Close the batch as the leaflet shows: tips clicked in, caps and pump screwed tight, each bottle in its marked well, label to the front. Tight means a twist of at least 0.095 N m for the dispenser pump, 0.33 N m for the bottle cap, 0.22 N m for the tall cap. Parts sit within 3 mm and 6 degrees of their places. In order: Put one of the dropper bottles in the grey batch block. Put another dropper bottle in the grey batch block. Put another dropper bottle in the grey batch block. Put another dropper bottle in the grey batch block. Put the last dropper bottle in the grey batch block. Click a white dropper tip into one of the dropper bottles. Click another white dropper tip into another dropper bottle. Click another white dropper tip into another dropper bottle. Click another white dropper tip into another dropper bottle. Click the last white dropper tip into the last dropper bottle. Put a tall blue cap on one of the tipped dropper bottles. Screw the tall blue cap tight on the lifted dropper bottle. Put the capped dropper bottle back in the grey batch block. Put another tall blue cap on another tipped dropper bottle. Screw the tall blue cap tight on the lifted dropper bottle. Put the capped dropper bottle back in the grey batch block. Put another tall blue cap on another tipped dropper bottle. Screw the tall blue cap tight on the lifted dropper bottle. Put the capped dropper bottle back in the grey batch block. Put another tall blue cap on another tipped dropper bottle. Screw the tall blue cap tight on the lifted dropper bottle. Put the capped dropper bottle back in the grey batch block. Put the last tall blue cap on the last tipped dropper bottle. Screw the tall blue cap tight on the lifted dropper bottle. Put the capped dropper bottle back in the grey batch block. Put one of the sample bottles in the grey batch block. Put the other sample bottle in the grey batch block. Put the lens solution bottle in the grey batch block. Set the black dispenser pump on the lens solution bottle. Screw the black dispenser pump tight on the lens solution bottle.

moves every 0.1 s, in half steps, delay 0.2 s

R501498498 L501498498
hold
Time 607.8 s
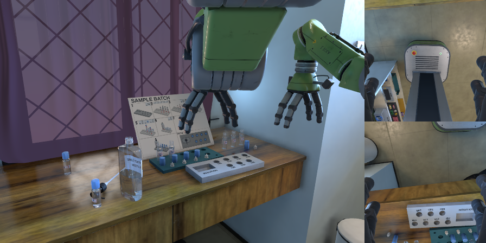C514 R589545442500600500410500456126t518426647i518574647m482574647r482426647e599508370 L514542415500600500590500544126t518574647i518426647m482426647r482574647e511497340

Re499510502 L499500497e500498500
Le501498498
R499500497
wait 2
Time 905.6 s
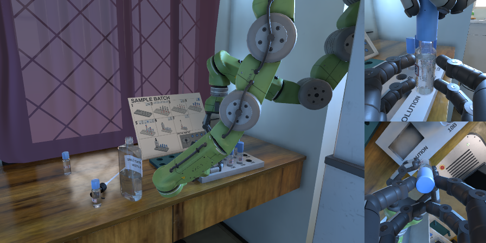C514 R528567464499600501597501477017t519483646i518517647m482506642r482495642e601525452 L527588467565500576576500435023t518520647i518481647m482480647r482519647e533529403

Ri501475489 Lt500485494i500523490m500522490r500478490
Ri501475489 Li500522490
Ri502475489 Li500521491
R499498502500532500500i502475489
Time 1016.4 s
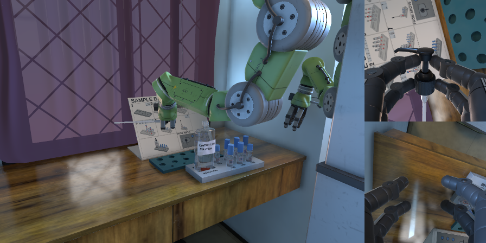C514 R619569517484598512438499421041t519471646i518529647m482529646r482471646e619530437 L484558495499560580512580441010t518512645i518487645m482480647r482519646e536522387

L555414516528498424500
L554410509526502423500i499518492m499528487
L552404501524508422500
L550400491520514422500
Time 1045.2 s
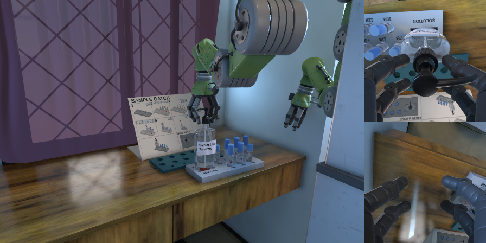C514 R619569517484598512438499421041t519471646i518529647m482529646r482471646e619530436 L517556486500600499414500450041t519528647i518472647m482472647r482528646e529505411

L493498483500388500500t500499499
L496498482500388500500
L501498482500388500500e502490483
L503498481500388500500e504500484
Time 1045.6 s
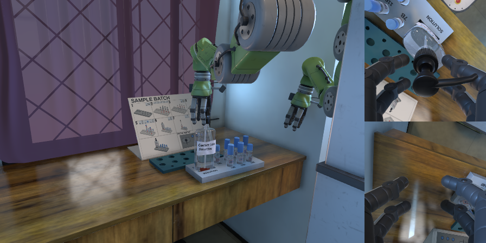C514 R619569517484598512438499421041t519471646i518529647m482529646r482471646e619530436 L515556483500600500477500403041t519528647i518472647m482472647r482528646e529501408

L508500481500388500500e503506486
L510498485500388500500t500501500e503506486
L512498486500388500500e504504488
L513498489500388500500e503502490
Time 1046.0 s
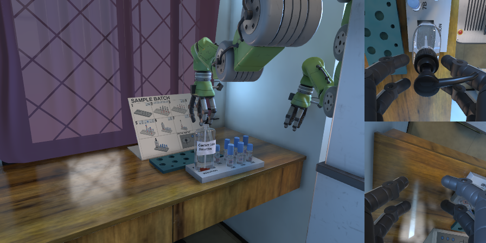C514 R619569517484598512438499421041t519471646i518529647m482529646r482471646e619530436 L515556480500600500555500416040t519527646i518472647m482472647r482528646e530501404

L516500491500388500500e504500493
L516498495500396500500e503500495
L511498497500434500500e501500498
L504498497500474500500
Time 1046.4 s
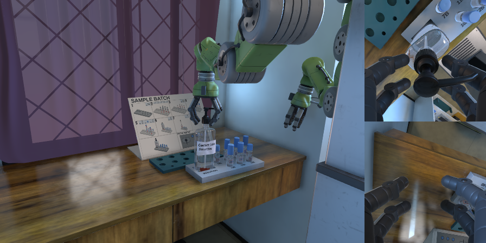C514 R619569517484598512438499421041t519471646i518529647m482529646r482471646e619530436 L518556478500600500598500482041t519528646i518472647m482472647r482528646e531501402

hold
hold
hold
hold
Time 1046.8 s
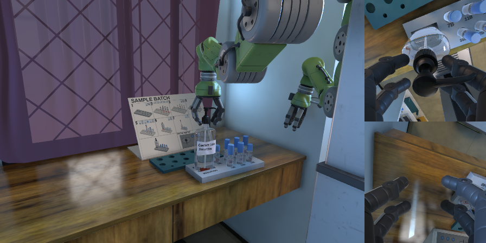C514 R619570517484598512438499421041t519471646i518529647m482529646r482471646e619530436 L519556478500600500599500512041t519528646i518472647m482472647r482528646e531501402

Lt500496500i500505500m500505500r500496500
Lt500490500i500511500m500511500r500490500
Lt500489500r500490500
Lt500496499i500507498m500507498r500493498
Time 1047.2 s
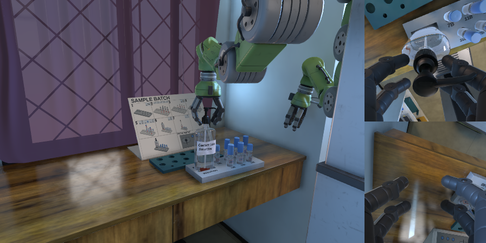C514 R619569517484598512438499421041t519471646i518529647m482529646r482471646e619530436 L519556478500600500599500512039t519528646i518472647m482473647r482527646e531501402

Lt500492497i500515494m500514495r500486495
Lt500485493i500524489m500521490r500479490
L496500498501520498500t500483493i500525489m500520491r500480491
L489498499501562498500t500481493i500526489m500514493r500486494
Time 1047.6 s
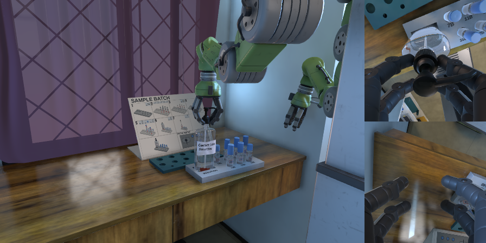C514 R619570517484598512438499421041t519471646i518529647m482529646r482471646e619530436 L519556478500600500599500511026t519521646i518480646m482485645r482516645e531501402

L487498500500596500500m500511496r500489496
L485498503500610500500
L485500506500614500500m500511495
Re500498500 L486500509502612501500e496524516
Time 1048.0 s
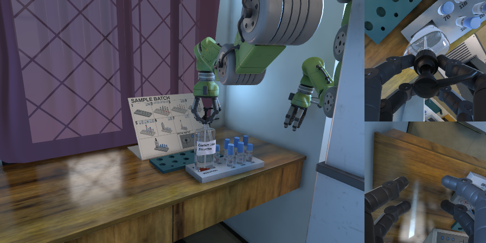C514 R619569517484598512438499421041t519471646i518529647m482529646r482471646e619530436 L518556478500600500596500473023t519520646i518481646m482495641r482506641e531502403

L490500510502612501500e495524518
Re500502500 L493500512500612500500e496520520
Re500498500 L497500514500612500500e495518522
L499500515500612500500
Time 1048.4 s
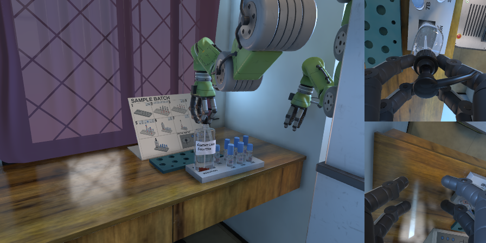C514 R619570517484598512438499421041t519471646i518529647m482529646r482471646e619530436 L515556480500600500547500412023t519520646i518481646m482495642r482506642e530507405

L503500515500614500500
L507500513500614500500
L509500512500612500500
L510500510500610500500
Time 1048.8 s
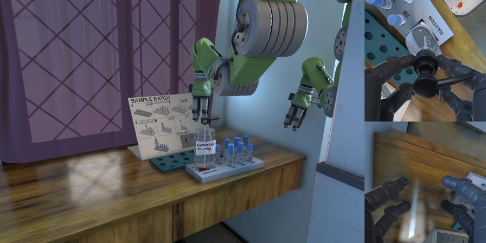C514 R619570517484598512438499421041t519471646i518529647m482529646r482471646e619530436 L515556484500600500468500405023t519520646i518481646m482495642r482506642e529510410

L514500508500612500500
Re500498500 L516500504500612500500e502522508
L516500500500612500500
L515500497501612498500
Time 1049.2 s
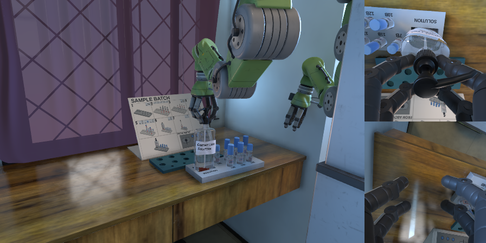C514 R619569517484598512438499421041t519471646i518529647m482529646r482471646e619530436 L517556486500600499409500458023t519520646i518481646m482495642r482506642e529512413

L517500493501612498500
L516500491500612500500e504506493
L516502488500612500500e504500488
L512502486500612500500e502500488
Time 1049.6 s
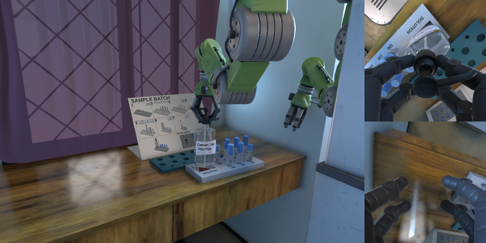C514 R619569517484598512438499421041t519471646i518529647m482529646r482471646e619529436 L520556486500600500407500537023t519520646i518481646m482495642r482506642e530516413

L510502482500612500500e501502485
Re500506500 L505502482500612500500e502502483
L502502480501612498500e501500482
L499502481501612498500e501506482
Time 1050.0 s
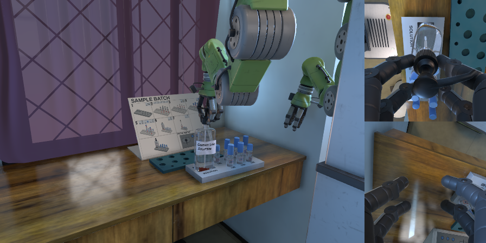C514 R619569517484598512438499421041t519471646i518529647m482529646r482471646e619529436 L523557484499600500463500593023t519520646i518481646m482495642r482506642e531516411

Re499500502 L498502483500592500500t500490496i500515495m500506497r500494497e501512489
L499502490500548500500t500499500i500502500m500501500r500499500
L500500496500514500500t500501500i500499500m500499500r500501500
Lt500501500i500499500m500499500r500502500
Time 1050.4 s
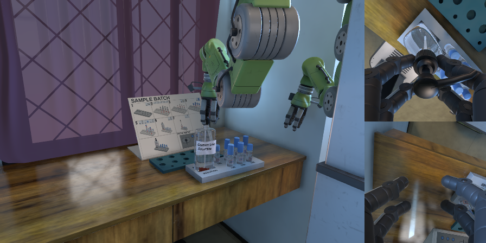C514 R619569517484598512438499421041t519471646i518529647m482529646r482471646e619530436 L523557481500600500537500593023t519520646i518481646m482495642r482506642e531518407

Lt500502500i500499500m500498500r500502500
Lt500502500i500498500m500498500r500502500
Lt500508500i500493500m500487502r500513502
L499500497500500500500i500492500m500483503r500516503
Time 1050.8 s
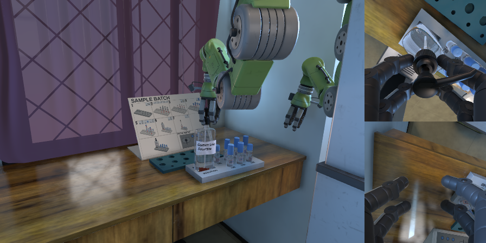C514 R619570517484598512438499421041t519471646i518529647m482529646r482471646e619530436 L523557480500600500543500590028t519522646i518478646m482493642r482508642e531518407

Lt499505500i500495500m500484503r500515503
Lt499500500i500499500m500490502r500510502
Lm500494501
Lm500497501r500503501
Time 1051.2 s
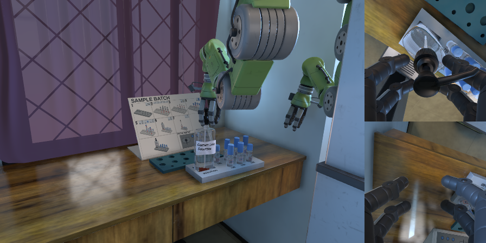C514 R619569517484598512438499421041t519471646i518529647m482529646r482471646e619530436 L523557480500600500543500590042t519529646i518471646m482478645r482522645e531518407

L502498501500480500500r500502501
L502498508500438500500
L502498513500404500500
L501498514500390500500
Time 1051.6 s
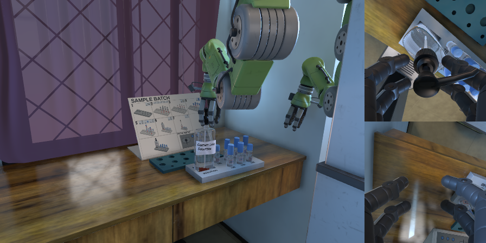C514 R619569517484598512438499421041t519471646i518529647m482529646r482471646e619530436 L523557480500600500538500592040t518528646i518472646m482473646r482527646e531518407

L497500514500388500500
L493500512500388500500
L490498510502388501500
L488498509502388501500
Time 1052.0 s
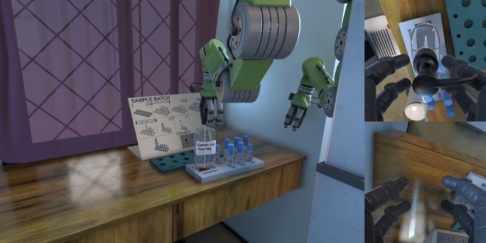C514 R619570517484598512438499421041t519471646i518529647m482529646r482471646e619530436 L523557484500600499466501594040t518528646i518472646m482472647r482528646e531514410

L485498506502388501500e496488507
L483498502500388500500e495490504
L484498500501388498500
L483498498502388501500
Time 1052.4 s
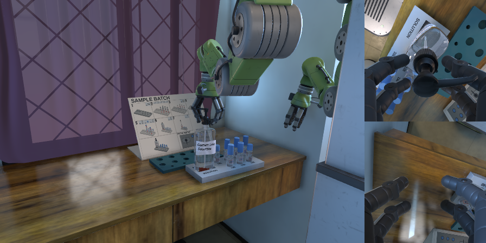C514 R619569517484598512438499421041t519471646i518529647m482529646r482471646e619529436 L521557486500600499408500540040t518528646i518472646m482472647r482528646e530510412

L483500493502388501500
L484498491500388500500
L486498488500388500500
L488498484500388500500
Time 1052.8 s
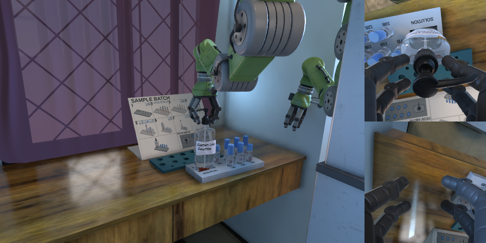C514 R619570517484598512438499421041t519471646i518529647m482529646r482471646e619529436 L517557486500600500408500461040t518528646i518472646m482472647r482528646e529507411

L493498483500388500500
L496498482500388500500e501490485
L499500481500388500500
L502500480500388500500
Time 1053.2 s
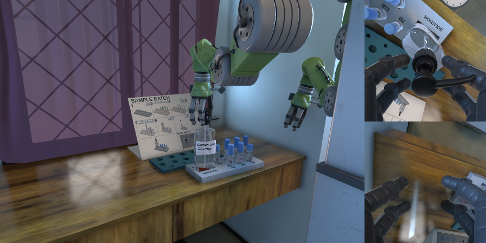C514 R619569517484598512438499421041t519471646i518529647m482529646r482471646e619529436 L515557484500600500465500406040t518528646i518472646m482472647r482528646e529503408

L505498482500390500500
L507498483500388500500e504496484
L510498485500388500500e503506486
L514500487500388500500e504504488
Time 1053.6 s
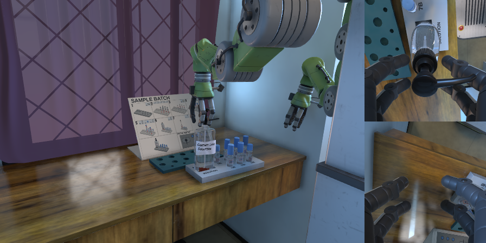C514 R619569517484598512438499421041t519471646i518529647m482529646r482471646e619529436 L515557480500600500544500410040t518528646i518472646m482472647r482528646e530500405

L516498491500388500500e505504491
L517498493500388500500e503502495
Re500498500 L515500494500408500500e502508496
L506498497500450500500e501504498
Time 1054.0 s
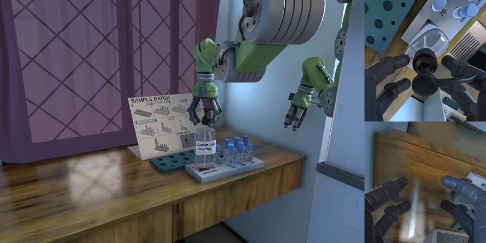C514 R619569517484598512438499421041t519471646i518529647m482529646r482471646e619530436 L518557478500600500595500470040t518528646i518472646m482472647r482528646e531501402

hold
hold
hold
Lt501500501
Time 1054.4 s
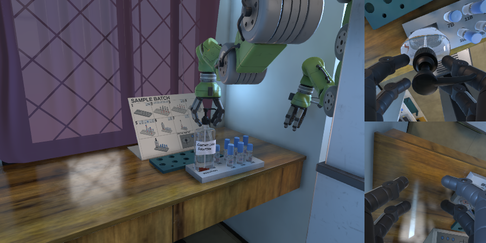C514 R619569517484598512438499421041t519471646i518529647m482529646r482471646e619529436 L519556478500600500599500512040t518528646i518472646m482472647r482528646e531502402

hold
hold
Lt500496500i500504500m500504500r500496500
Lt500490499i500510500m500510500r500490500
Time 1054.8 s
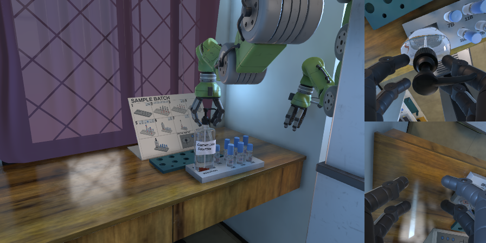C514 R619570517484598512438499421041t519471646i518529647m482529646r482471646e619529436 L519557478500600500599500512040t519528647i518472646m482472647r482528646e531502402

Lt500497499i500503499m500503499r500497499
Lt500491497i500511497m500511497r500489497
Lt500486495i500519493m500519493r500481493
Lt500488496i500516495m500516495r500484495
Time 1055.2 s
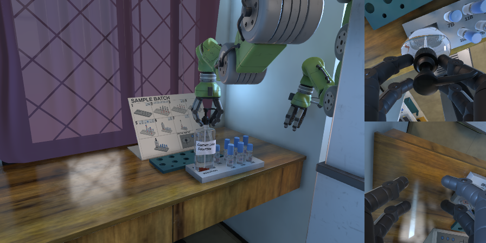C514 R619569517484598512438499421041t519471646i518529647m482529646r482471646e619529436 L519556478500600500599500512028t519522647i518478646m482478646r482522646e531502402

L498500499500516500500t500490498i500513497m500508498r500492498
L492500498500558500500t500490497i500513496
L487500500500594500500i500514495
L485500503500610500500t499488496i500517494m500503499r500497499
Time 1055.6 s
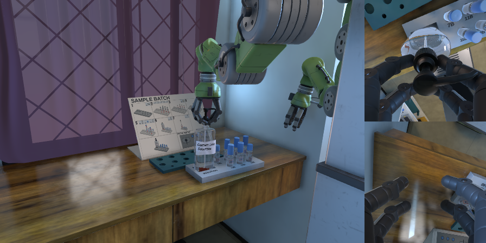C514 R619569517484598512438499421041t519471646i518529647m482529646r482471646e619529436 L519557478500600500600500508024t519520646i518480645m482493641r482507641e531502402

Re500498500 L485500508500612500500t499487495i500520492m500506497r500494497e495524513
L488500509500612500500t500485494i500522491m500508496r500492496e494524515
Re500502500 L490500510500612500500t500483493i500525490m500510495r500490495e495520518
Re500498500 L493500512500614500500r500491496e496518520
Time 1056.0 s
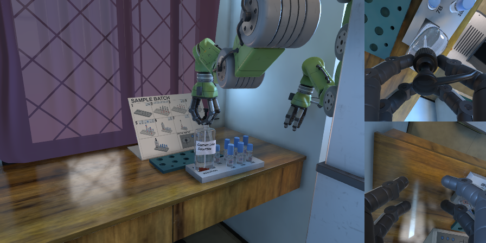C514 R619569517484598512438499421041t519471646i518529647m482529646r482471646e619529436 L516557479500600500579500439024t518520646i518480646m482493642r482507642e530505404

L497500514500612500500m500509496
L500500516500612500500i500524490
L503502515500612500500
L507502513500612500500
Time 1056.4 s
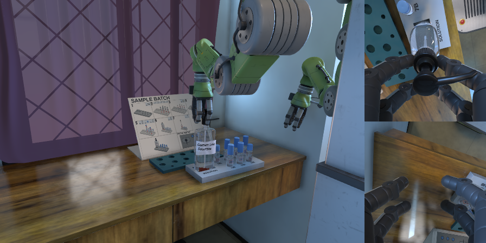C514 R619569517484598512438499421041t519471646i518529647m482529646r482471646e619529436 L514557482500600500510500401023t518520646i518480645m482494641r482506641e529509408

L510500510500612500500
L513500509500612500500
Re500498500 L514502508500612500500e502520513
Re499506497 L516502504500612500500e502522508
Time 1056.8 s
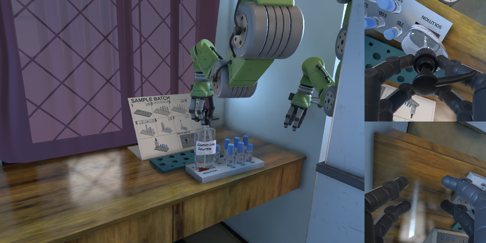C514 R619569517484598512438499421041t519471646i518529647m482529646r482471646e619529436 L516557485500600500435500424023t518519646i518480645m482494641r482506641e529511411

Re500500500 L518502501500612500500e503520506
L517502498500612500500
L516502495501612498500
L515502490501612498500
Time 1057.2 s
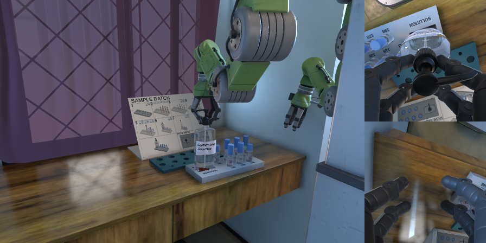C514 R619569517484598512438499421041t519471646i518529647m482529646r482471646e619529436 L519557487500600499400500495023t518519646i518480645m482494641r482506641e529515413

L514502487500612500500e504504488
L511502483500612500500e504502484
Re500512500 L508502481500612500500e503500481
Re500512500 L506502481500612500500e502504483
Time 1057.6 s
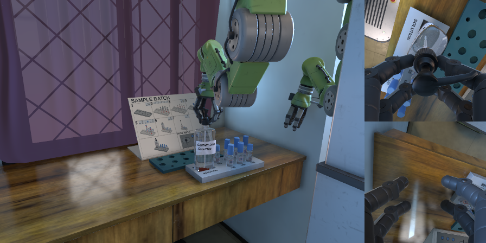C514 R619570517484598512438499421041t519471646i518529647m482529646r482471646e619529436 L522557486500600500428500569023t518519646i518480645m482494641r482506641e530517413

Re500512500 L502502480500612500500e502504483
Re500510500 L497502480500612500500e501502482
Re500510500 L496502482500596500500t500490497i499515495m500505498r500495498
Re500506500 L497502489501554498500t500498500i500503500m500501500r500499500
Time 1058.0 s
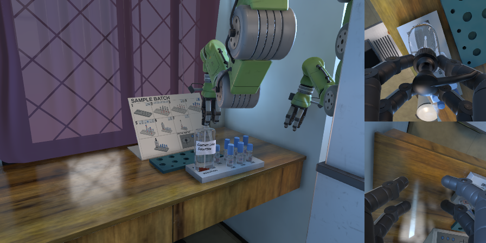C514 R619570517484598512438499421041t519471646i518529647m482529646r482471646e619529436 L523558482499600500500500600023t518519646i518480645m482494641r482506641e531518409

L498502495t500501500i500499500m500499500r500501500
Lt500501500i500499500m500499500r500501500
Lt500502500i500498500m500498500r500502500
Lt500502500i500498500m500498500r500502500
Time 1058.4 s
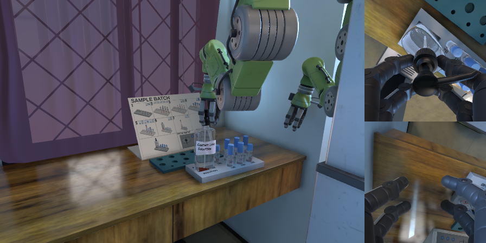C514 R619570517484598512438499421041t519471646i518529647m482529646r482471646e619529436 L523558480500600501543499590026t518521646i518479646m482493642r482507642e531519407

Lt500507500i500493500m500488502r500512502
Li500493500m500484503r500515503
Lt500504500i500496500m500484503r500515503
Lm500489503r500511503
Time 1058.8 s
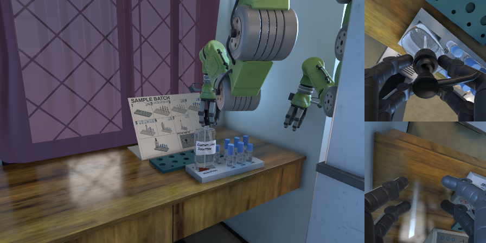C514 R619570517484598512438499421041t519471646i518529647m482529646r482471646e619529436 L523558480500600500543500590032t518524646i518476646m482490642r482511642e531519407

hold
Lm500497501
L500498500500484500500
L502498505500442500500m500499500r500501500
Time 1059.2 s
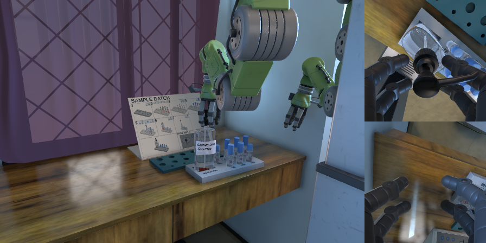C514 R619569517484598512438499421041t519471646i518529647m482529646r482471646e619529436 L523558480500600500543500590041t518528646i518472646m482474646r482526646e531519407

L503498511500406500500
L501500514500390500500
L499498515500388500500
L494498515500388500500
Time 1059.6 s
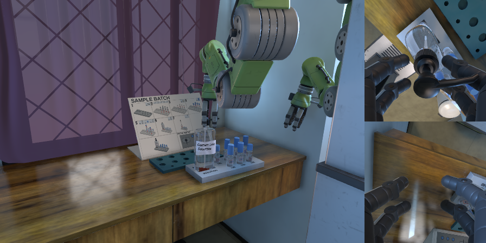C514 R619569517484598512438499421041t519471646i518529647m482529646r482471646e619529436 L523558482500600500507500600041t518528646i518472646m482473646r482527646e531517408

L489498512500388500500
L486500509500388500500
L485498506502388501500
L485498503502388501500
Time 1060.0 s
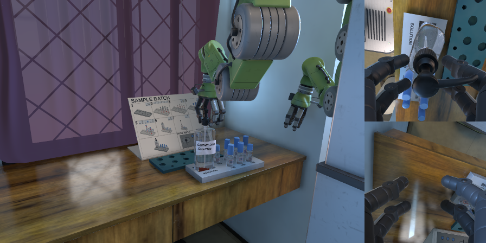C514 R619570517484598512438499421041t519471646i518529647m482529646r482471646e619529436 L522558485500600499433501574041t518528646i518472646m482473646r482528646e530513411

L484498500500388500500
L483498498500388500500e496488500
L484498496500388500500e496492498
L484498491500388500500
